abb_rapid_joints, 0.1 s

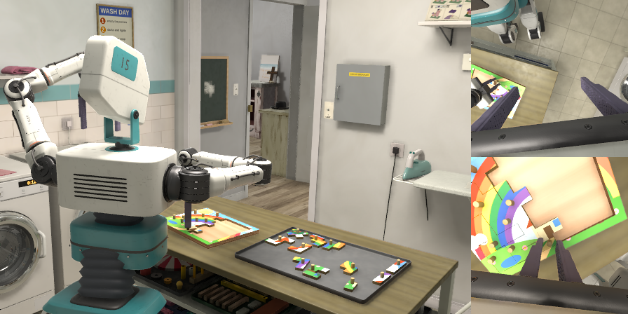R joints 87 29 -87 106 -92 92 148, 419 -86 45, 0 0 -100, -95 -32 0, 26. L joints 157 39 -117 87 139 -112 46, 356 236 406, 0 0 -100, 0 100 0, 128. Torso joints 322. Base. Camera -1274 -708 697, 95 25 -21, 26 -97 2
T_ROB_R: MoveAbsJ [86.6,28.8,-86.6,105.7,-92.2,92.4,147.9], vmax, fine, tool0;
T_ROB_R: g_MoveTo 26.3;
T_ROB_L: MoveAbsJ [157.0,38.7,-116.6,86.8,139.1,-112.4,45.7], vmax, fine, tool0;
T_ROB_L: g_MoveTo 128.0;
Set_torso [322.3];
Set_base [0.0,0.0,0.0];

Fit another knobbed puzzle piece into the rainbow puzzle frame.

T_ROB_R: MoveAbsJ [89.2,34.2,-85.7,107.8,-89.3,93.7,145.8], vmax, fine, tool0;
T_ROB_L: MoveAbsJ [157.0,38.7,-116.6,87.0,139.1,-112.2,45.8], vmax, fine, tool0;
Set_torso [323.1];
Set_base [0.1,0.0,0.0];
